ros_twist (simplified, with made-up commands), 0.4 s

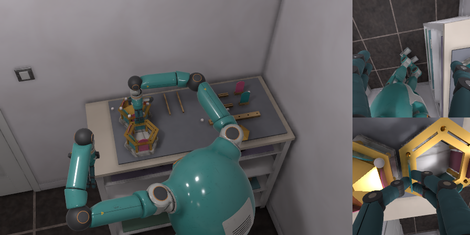R 544 -68 155, -7 4 -100, -83 55 8, 0, tips 0 -8 145, 12 6 147, -12 7 146. L 355 340 287, 0 1 -100, 73 -69 -1, 126, tips 0 75 145, 12 -74 147, -12 -74 147. Base. Camera -521 710 1682, 46 -46 -76, -69 -72 1

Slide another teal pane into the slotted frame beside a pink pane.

right_twist: {linear: {x: -0.003, y: 0.000, z: -0.055}, angular: {x: 0.00, y: 0.00, z: 0.00}}
right_gripper: {position: 0.000}
right_thumb: {thumb_x: 0.000, thumb_y: 0.000, thumb_z: 0.000}
right_index: {index_x: 0.000, index_y: 0.000, index_z: 0.000}
right_middle: {middle_x: 0.000, middle_y: 0.000, middle_z: 0.000}
left_twist: {linear: {x: 0.000, y: 0.000, z: 0.000}, angular: {x: 0.00, y: 0.00, z: 0.00}}
left_gripper: {position: 0.126}
left_thumb: {thumb_x: 0.000, thumb_y: 0.000, thumb_z: 0.000}
left_index: {index_x: 0.000, index_y: 0.000, index_z: 0.000}
left_middle: {middle_x: 0.000, middle_y: 0.000, middle_z: 0.000}
cmd_vel: {linear: {x: 0.000, y: 0.000}, angular: {z: 0.000}}
